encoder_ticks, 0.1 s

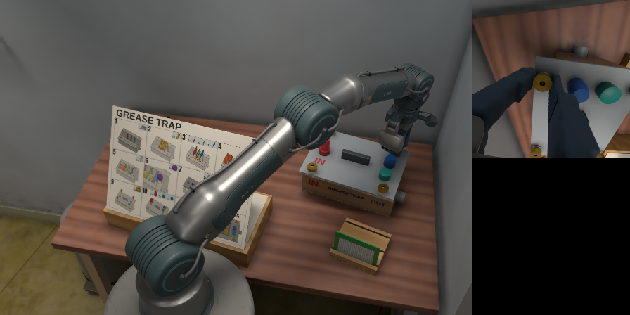R joints 65 62 48 1 70 -108, 352 -676 139, 1 0 -100, -68 73 -1, 27. Torso joints 248. Base. Camera -573 -78 1197, 69 -10 -72, -20 -98 -6
2784,2754,2590,2054,2843,821,27,248,0,0,2048

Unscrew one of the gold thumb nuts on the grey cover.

2788,2766,2565,2049,2857,478,23,248,0,0,2048
